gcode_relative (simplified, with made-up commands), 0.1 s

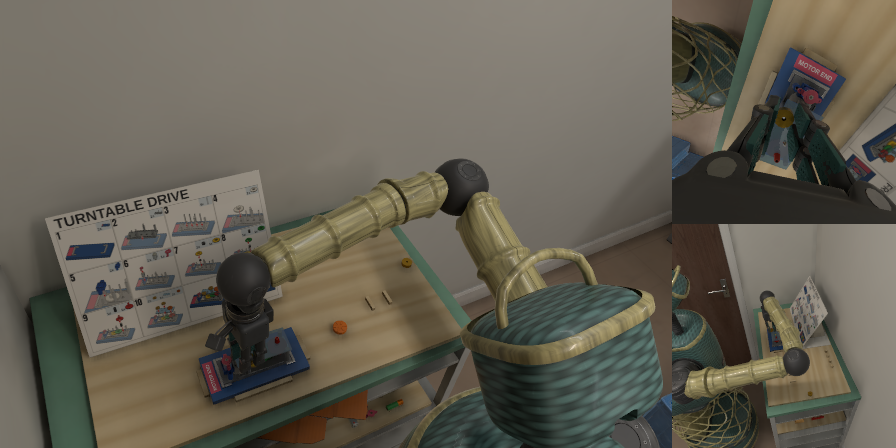R 484 232 108, 0 0 -100, 98 21 0, 22. Camera -80 359 1059, 63 -32 -71, -37 -92 8

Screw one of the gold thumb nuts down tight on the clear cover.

G91 G1 X-0.1 Y0.0 Z0.4 A0.0 B0.0 C-11.4 S13.1
